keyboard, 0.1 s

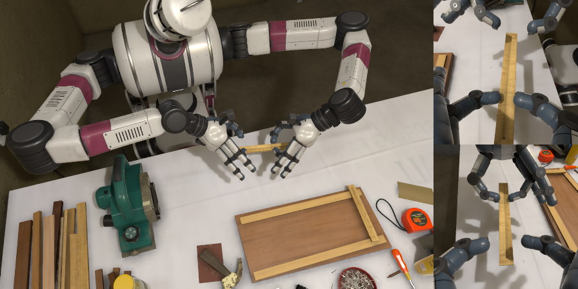R 68 728 458, 80 60 2, 9 -9 -99, 38, tips 0 -29 129, 23 103 129, 0 27 130, -23 103 129. L 155 754 463, -72 68 -10, -12 3 99, 15, tips 0 19 129, 23 -85 142, 0 -14 131, -23 -86 141. Camera 873, -1 85 53, 100 2 0

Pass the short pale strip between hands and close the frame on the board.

R> d1 f1 L> x14
